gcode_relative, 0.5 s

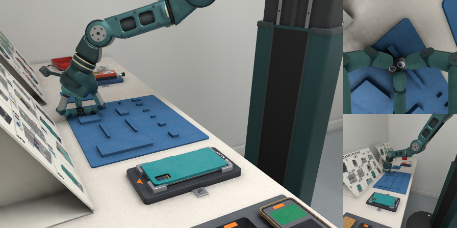R 459 -313 10, -11 -41 -91, -97 -16 20, 20, tips 0 -19 136, 15 9 135, -16 9 136. Base. Camera 807 496 369, -59 -70 -40, -76 65 0

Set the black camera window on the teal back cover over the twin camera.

G91 G1 X5.8 Y53.9 Z30.0 A4.3 B2.9 C10.7 S5.4
M100 (thumb) 0.0 0.9 0.0
M100 (middle) 1.3 -0.5 0.0
